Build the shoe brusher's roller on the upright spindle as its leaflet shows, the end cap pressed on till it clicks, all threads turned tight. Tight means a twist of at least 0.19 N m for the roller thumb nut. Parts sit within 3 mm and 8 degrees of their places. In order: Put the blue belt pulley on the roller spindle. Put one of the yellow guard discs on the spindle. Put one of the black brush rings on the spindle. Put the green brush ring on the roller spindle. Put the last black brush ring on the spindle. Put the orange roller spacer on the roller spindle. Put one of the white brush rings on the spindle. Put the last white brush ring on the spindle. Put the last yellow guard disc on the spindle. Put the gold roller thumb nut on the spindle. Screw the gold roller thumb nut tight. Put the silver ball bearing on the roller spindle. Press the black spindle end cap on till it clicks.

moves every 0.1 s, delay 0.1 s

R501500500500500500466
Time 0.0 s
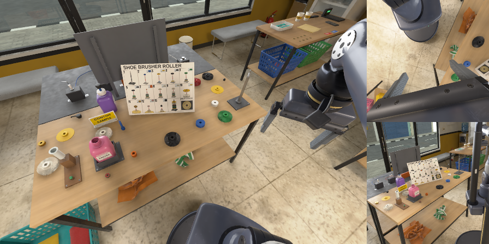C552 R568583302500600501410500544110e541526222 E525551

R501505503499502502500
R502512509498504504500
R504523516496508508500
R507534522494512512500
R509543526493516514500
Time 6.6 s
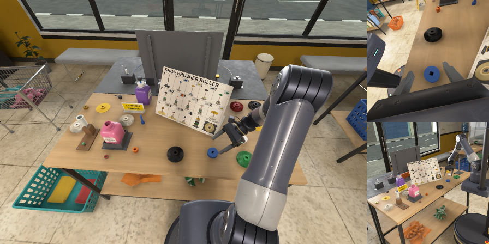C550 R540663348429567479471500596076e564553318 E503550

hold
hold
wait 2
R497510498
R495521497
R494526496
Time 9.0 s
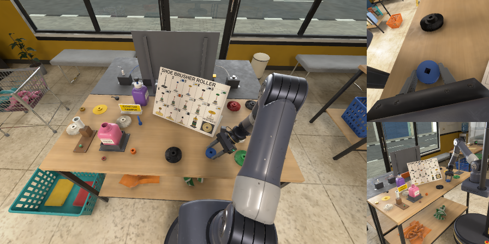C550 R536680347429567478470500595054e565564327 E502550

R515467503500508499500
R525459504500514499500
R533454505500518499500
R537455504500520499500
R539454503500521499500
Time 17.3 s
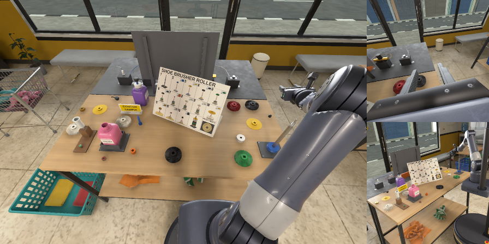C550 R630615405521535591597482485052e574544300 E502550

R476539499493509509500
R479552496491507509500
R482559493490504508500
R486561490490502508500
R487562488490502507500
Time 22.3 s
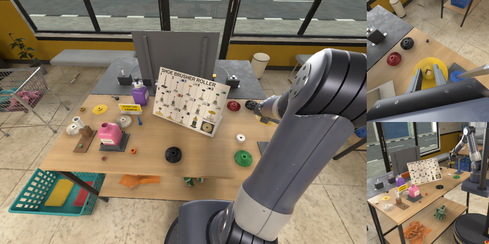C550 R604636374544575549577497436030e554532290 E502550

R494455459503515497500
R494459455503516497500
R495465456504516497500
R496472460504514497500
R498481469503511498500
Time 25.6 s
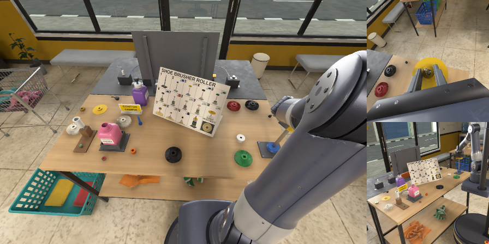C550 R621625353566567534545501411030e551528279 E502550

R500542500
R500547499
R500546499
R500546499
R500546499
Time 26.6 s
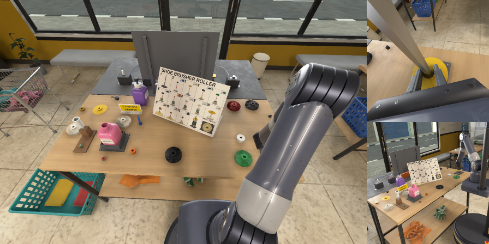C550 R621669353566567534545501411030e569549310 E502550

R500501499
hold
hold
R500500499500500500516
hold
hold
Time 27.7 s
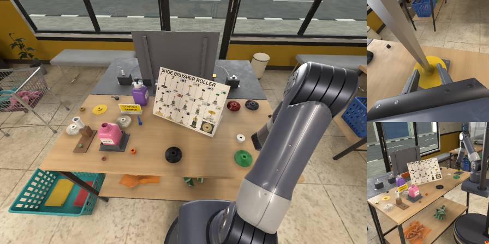C550 R618667352566567534545501411046e568548310 E502550

R450492501502498500506
R443499504502498499500
R440503505503498499500
R439503504503497499500
R439501501503496499500
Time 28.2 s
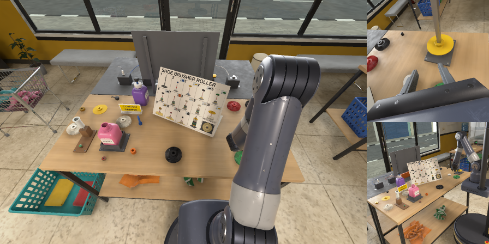C550 R589665354566564539548504412052e550545312 E502550

R439498497503497499500
R440495493502497500500
R440493491502497500500
R439492491502497499500
R439493492501497499500
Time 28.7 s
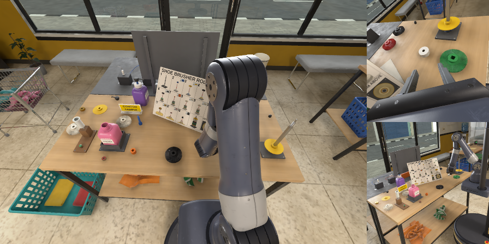C550 R556663352564561546553507416052e525544311 E502550

R440494494501497500500
R440495496500498500500
R439497498499498501500
R438500499498498501500
R439502498497498501500
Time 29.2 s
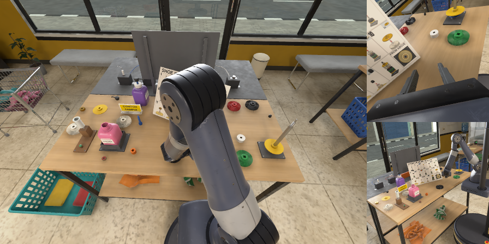C550 R522660349563561549557507418052e504544301 E502550

R439505496496498502500
R442507494495498502500
R447509493495498502500
R458511495496498502500
R474512497497498502500
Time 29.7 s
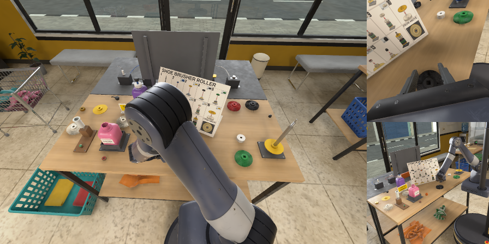C550 R491664346559566546560502420052e489550295 E502550

R488509498498499501500
R496504499
hold
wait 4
R502499499
hold
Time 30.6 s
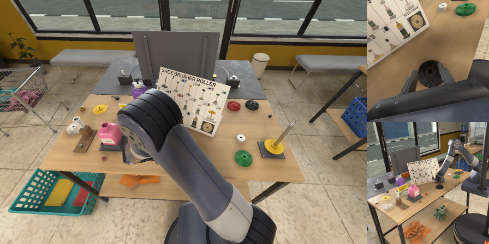C550 R486667345558568545561501421052e485554295 E502550

hold
hold
R503507502
R506514504
R506518504
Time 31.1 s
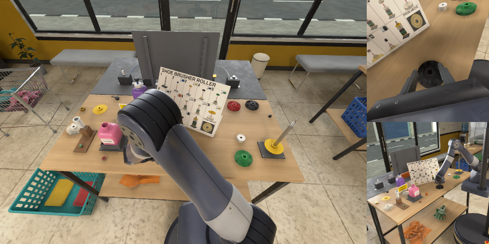C550 R487669346558567545561501421052e485554296 E502550

R505517503
R503513501
R501508500
hold
hold
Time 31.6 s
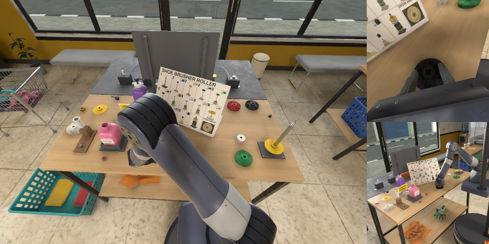C550 R488676347558567545561501421052e482559299 E502550

R501499500500500500469
hold
hold
R501500499
hold
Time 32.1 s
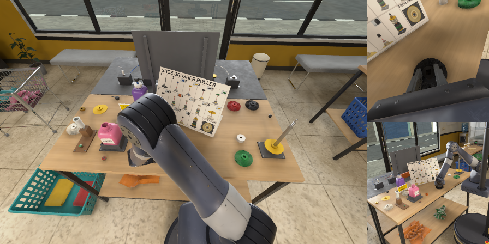C550 R488676347558567545561501421031e482560300 E502550

hold
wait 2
R502490501
R504478503500501501500
R510465508500502501500
R519458514499503501500
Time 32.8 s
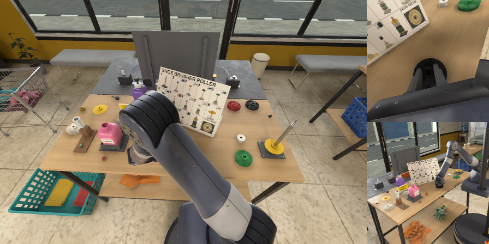C550 R489672348558568545560501420030e485556298 E502550

R531457520499505501500
R540461524499507501500
R546466525499507501500
R550469523500507501500
R552471519500507501500
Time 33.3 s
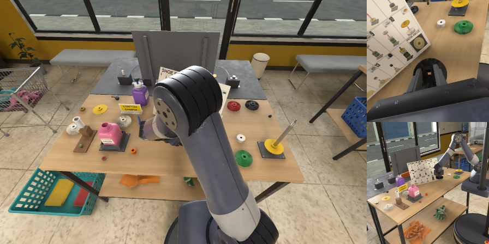C550 R506651359560570538552501415030e504542298 E502550

R553471516500507500500
R556471512500507500500
R556472508500507500500
R556472504501507500500
R557472501501507500500
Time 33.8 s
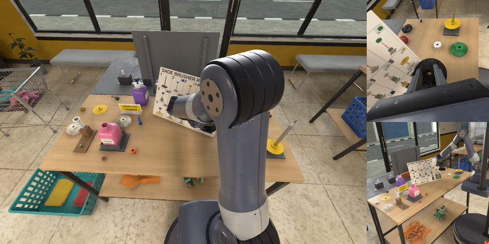C550 R536635367564571529541501409030e522535294 E502550

R558472497501506499500
R556472493501506499500
R556471489501507498500
R555472485500507498500
R555473481500507498500
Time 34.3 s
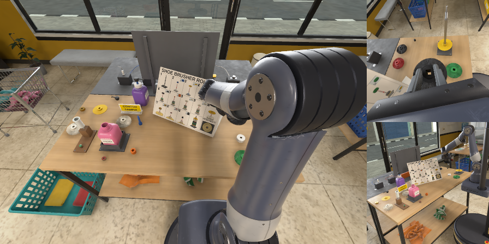C550 R566620364567570522529502404030e535529284 E502550

R554473477501507498500
R548475476501507497500
R542477476500506497500
R530483481499504498500
R519488487500503499500
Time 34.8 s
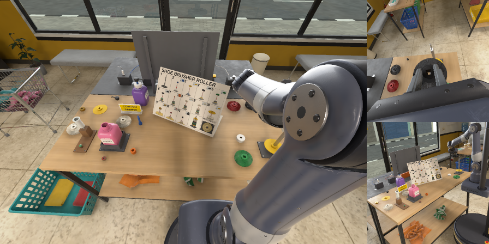C550 R593607352572568514518502402030e541526271 E502550

R508495494
R502498498
hold
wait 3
R500500500
R500501501
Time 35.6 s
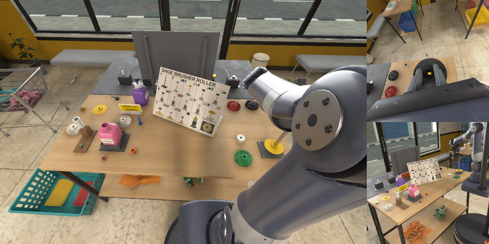C550 R598604349573567512515501401030e541525268 E502550

hold
hold
R500499499
hold
R504500500
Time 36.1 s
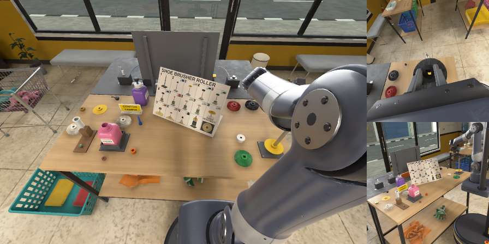C550 R598604349573567512515501401030e541525269 E502550

R512502501500501500500
R521504503500503500500
R530505505500504500500
R534506505500504500500
R536506505500504499500
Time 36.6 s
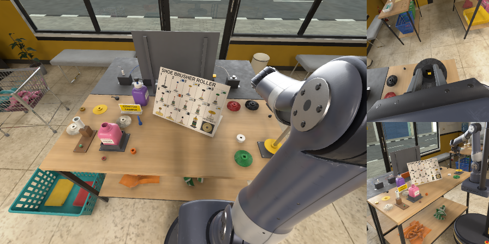C550 R608606351573567509511501401030e544526273 E502550

R531505505500503499500
R525505503500503500500
R516505502
R506507500
R501510499
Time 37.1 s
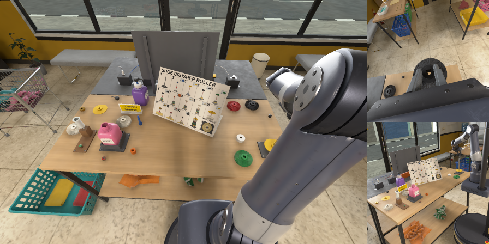C550 R621609353574567505506501400030e549529281 E502550

R499513499
R500515500
R500518500
R500520499
R500521499
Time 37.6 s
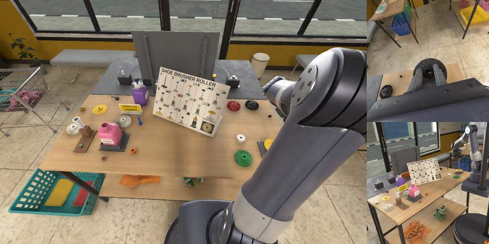C550 R621618353574567505506501400030e551530285 E502550

R500526499
R500535500
R500541499
R499542499
R499541499
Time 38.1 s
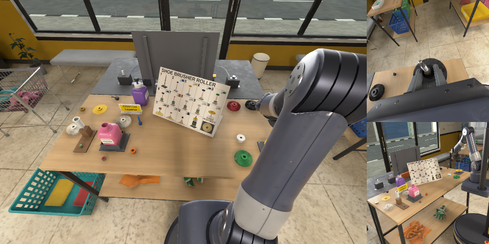C550 R622636353574567505506501400030e555535295 E502550

R500542499
R500541499
R500542499
R499534499
R500520499
